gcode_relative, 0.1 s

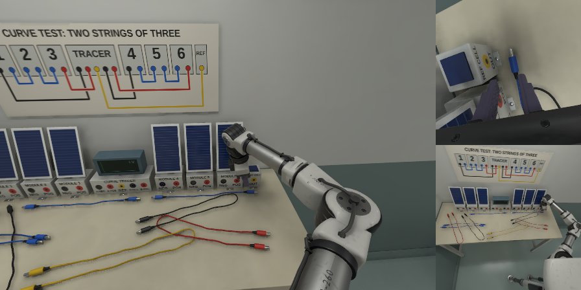R 849 -111 70, 15 -25 -96, -99 1 -16, 29. Base. Head 0 30. Camera 260 0 569, 87 0 -50, 0 -100 0

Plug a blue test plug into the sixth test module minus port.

G91 G1 X0.0 Y-2.0 Z-4.0 A0.0 B0.0 C0.0 S24.3
